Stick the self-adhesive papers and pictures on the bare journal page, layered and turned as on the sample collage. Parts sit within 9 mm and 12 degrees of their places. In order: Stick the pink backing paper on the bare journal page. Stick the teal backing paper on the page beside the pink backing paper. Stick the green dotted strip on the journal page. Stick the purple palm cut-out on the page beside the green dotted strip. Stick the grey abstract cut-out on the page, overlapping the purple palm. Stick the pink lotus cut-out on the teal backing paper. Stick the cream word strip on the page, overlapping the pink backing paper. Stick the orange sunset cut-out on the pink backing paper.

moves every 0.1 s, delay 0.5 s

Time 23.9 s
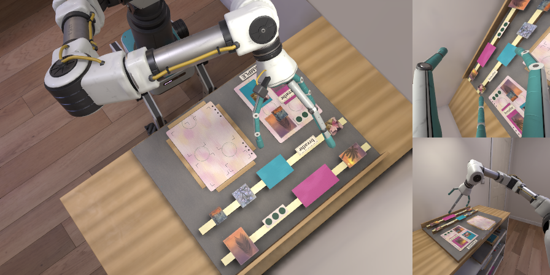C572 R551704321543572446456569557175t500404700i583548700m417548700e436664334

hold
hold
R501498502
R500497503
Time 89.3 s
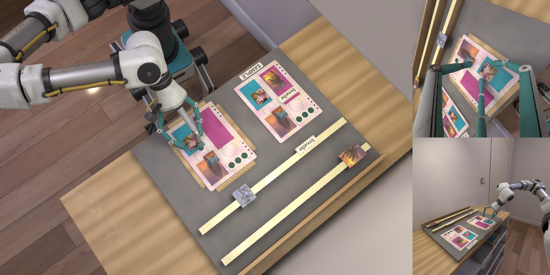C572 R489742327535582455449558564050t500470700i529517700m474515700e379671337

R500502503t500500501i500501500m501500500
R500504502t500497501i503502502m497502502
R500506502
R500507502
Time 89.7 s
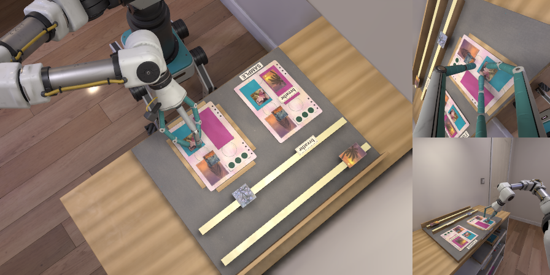C572 R489742328535582454450558564028t500479700i517510700m482510700e379671337

Ri501501500
hold
R501504500i501504501m498504501
Ri501505501m497505501
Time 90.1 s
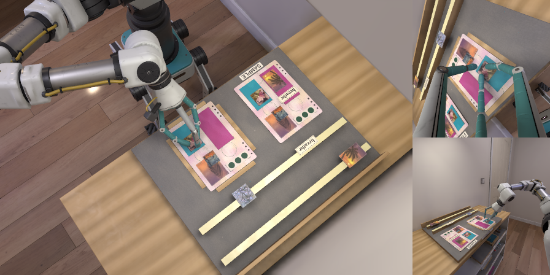C572 R489744328535582454450558564024t500481700i516509699m485509699e379671337

Rm497506502
Ri501506502
Ri501507502m497507502
R501501501t500497500i504509502m494509502
R501491501t500491500i510513502m487513502
R502479501t500486500i517517502m480517502e497492505
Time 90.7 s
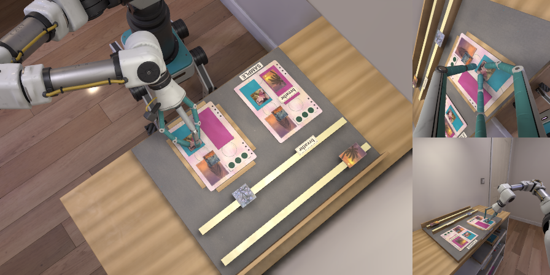C572 R488744329535582454450558564023t500481699i517506698m484506698e379672337

R510465501t500484500i524519501m474519501
R522459500t500483500i520511499m483510499
R540469499t500487500i510502499m493501499
R555484497499500500500i502497500m500497500e554481492
R564495497499501499500i498496500m502497500e563483492
R567498496e564487494
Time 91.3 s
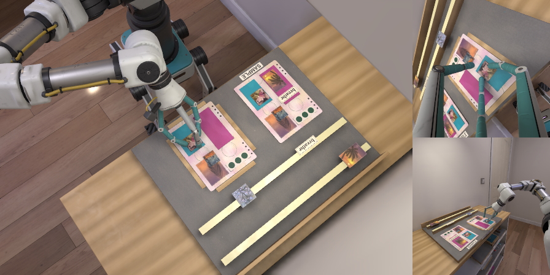C572 R489742328535582455449557564048t500472699i525518700m473518700e379671337

R566499496m501499500
R566499496499500499500
R566499496
R567499497498500499500
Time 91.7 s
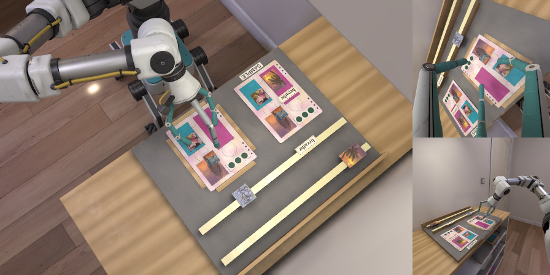C572 R503731327535582454449557564083t500454699i542525699m458525699e397661336

R566499497e561504507
R566499497498500498500e558506509
R565499496e556508511
R562499496
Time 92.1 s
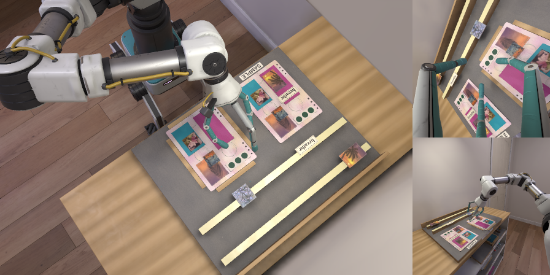C572 R524731325535581454450558565081t500453699i541524699m459524699e414659335

R548502498
R532505499
R516505500499500499500
R506503500
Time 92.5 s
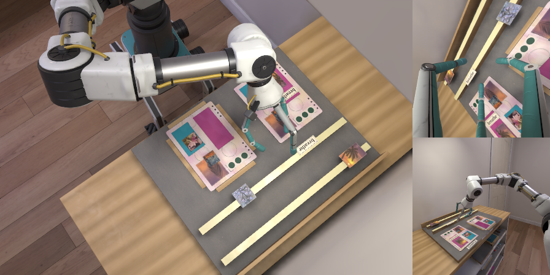C572 R548731322535581452451559564081t500453699i541524699m460524699e437659336

hold
R500500501
hold
hold
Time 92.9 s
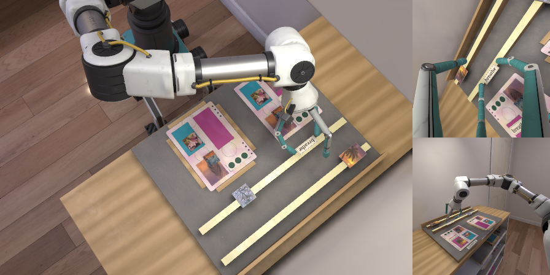C572 R566732320535580452451559564081t500453699i541524699m460524699e453662340

R500505502
R500510503
R500513503
R500511502t500503500i498499500m502498500
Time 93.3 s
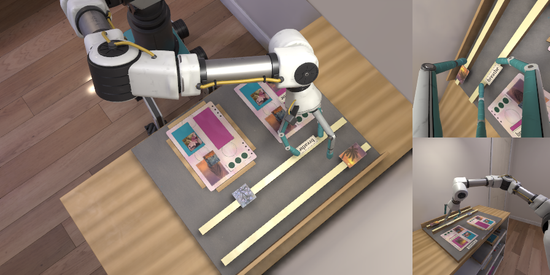C572 R568733320536580452452560563081t500453699i541524699m460524699e454663340

R499507502t500508500i493496500m507496500
R499504502t500512500i489494500m511495500
R499504502t500512500i489495500m511495500
Rt500505500i495499500m505499500
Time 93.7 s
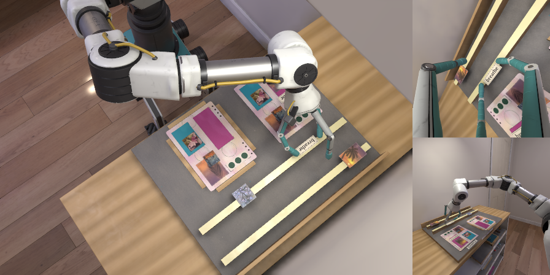C572 R568735320536580452452560563081t500453699i541524699m460524699e454664340

R499502502i498501500m502501500
Rt500503499i492499499m508499499
R499502502t500504499i491499499m509499499
Rt500504499i491499499m509499499
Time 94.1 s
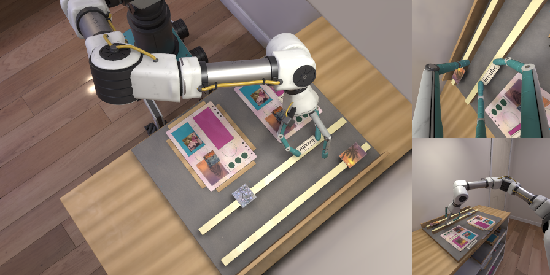C572 R567738321536580452452560563063t500463700i535518699m466518699e455665340

hold
hold
hold
hold
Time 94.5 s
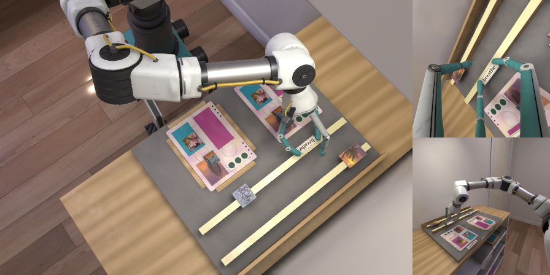C572 R567738321536580452452560563059t500468699i535516699m466515699e454665340

hold
R500500501
R500497501
R499489501
R494481501
R475482503
R455490506
R441497506e448489488
R435499507
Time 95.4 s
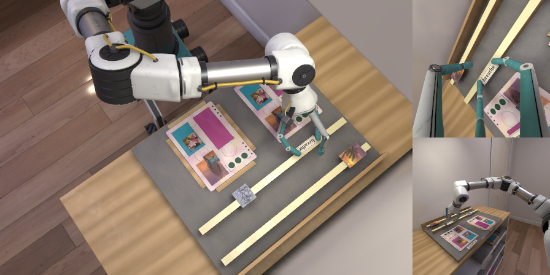C572 R567738321536580452452560563057t500471698i534515699m466515699e454665340

R434500507
R434501508
R435501507
R436502507e442504496
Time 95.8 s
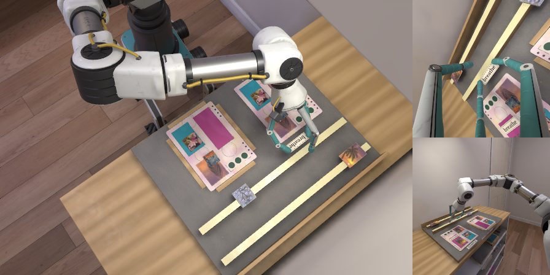C572 R557733322536580451452561563057t500471698i534516699m466515699e447662338

R441504507e443503499
R448508507e452507500
R465512505
R481515503
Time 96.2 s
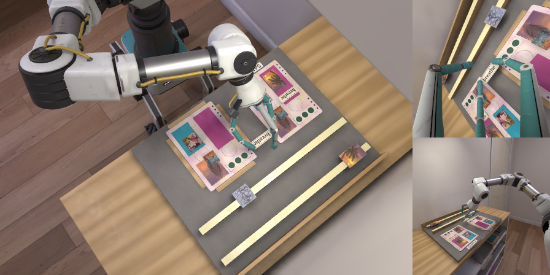C572 R533734325537579451452561563057t500471698i534516699m466515699e426659335

R494512501500501501500
R499506502
R500501502
hold
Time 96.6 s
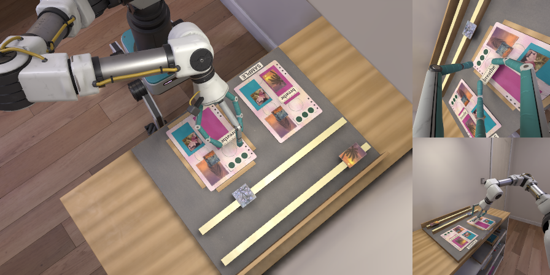C572 R513736327537579451452561563057t500471698i534516699m466515699e406659335

hold
hold
hold
hold
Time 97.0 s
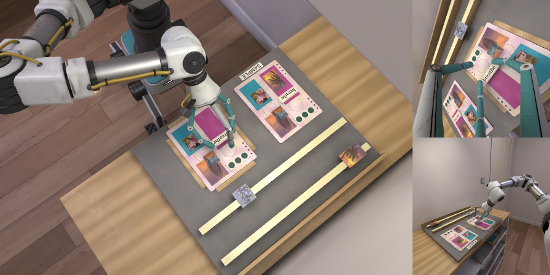C572 R510740328536580451452561564057t500471698i534516699m466515699e402662334

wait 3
R501504502
R502509502
Rt500496500i495501499m505501499
R502503501t500489501i501505500m499505500
R501499500t500485501i505507500m495507500
R502498500t500488501m494506500
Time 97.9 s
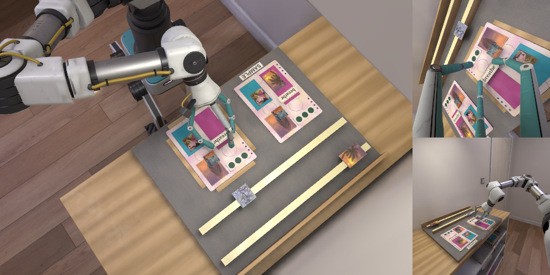C572 R510740328536580451452560564057t500471698i534516699m466515699e403662334

R502498500
Rm498501500
R501497500
hold
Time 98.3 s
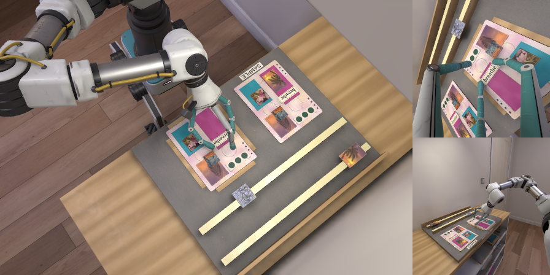C572 R510742328536580451452560564064t500463699i535519699m466519699e404663333

hold
hold
hold
hold
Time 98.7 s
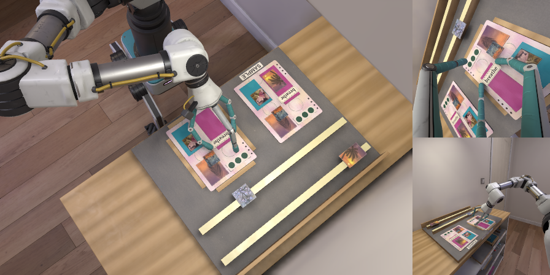C572 R511742327536580451452560564078t500454700i539523699m460523699e404663333

R499497503
R498495504t500503500i498499500m502499500
R498495504t500508500i493496500m507496500
R498497504t500512500i490494500m510494500
R499499503t500504499i495497499m505497499
R499500503t500516496i480488495m520488495
Rt500502500i498499500m503499500
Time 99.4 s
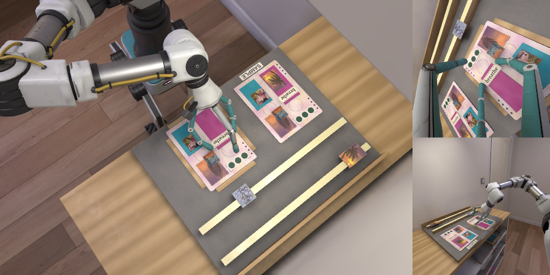C572 R511742327536580451452560564079t500454700i539523699m460523699e404663333

R499501503t500510499i489494499m511494499
R499502502t500494502i508505503m492505503
R499504502
R500506502
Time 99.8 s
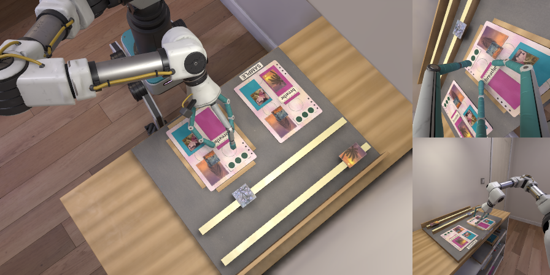C572 R510741328536580451452560564059t500465699i531518699m469518699e403662334

R500507502m498501500
R500506502
hold
R501504500i501504501m498504501
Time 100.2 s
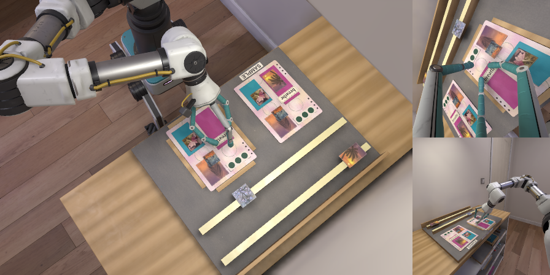C572 R509742328536580451452560564039t500473698i522513698m478513698e403662334

Rm498505502
Ri501506501m498506502
Rm497507502
Ri501507501
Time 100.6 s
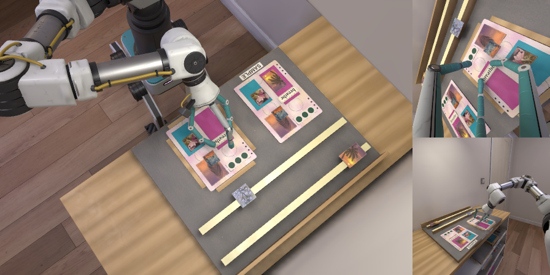C572 R509743329536580451452561563051t500467699i529514699m472514699e403663333

R501502500i500508501m496508502
R501492500e495496502
R502480500t500497500i503510501m493510502e494493504
R510468500t500492500i509511501m488512501e500488506
R522462499t500488500i512505500m489506499e512486506
R540472496i508500500m494500499e530488503
R554485494i503497499
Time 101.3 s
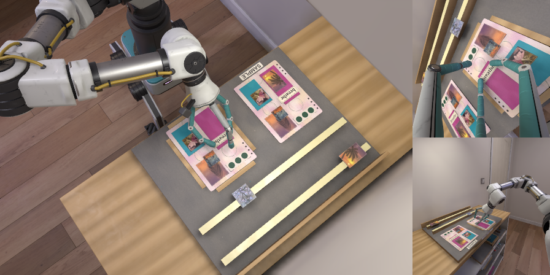C572 R509743329536580451452561563051t500467699i529514699m473514699e403663333

R562495493m501497500
R565499492i500499500
R565499492
R565499492e555507506
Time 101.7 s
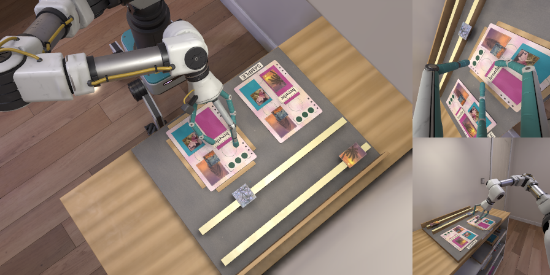C572 R512734328536580451452560564075t500459699i536526700m462526700e404659335

R564499492e554509508
R564499492e554512510
R564498492e553515512
R564499492e555518515
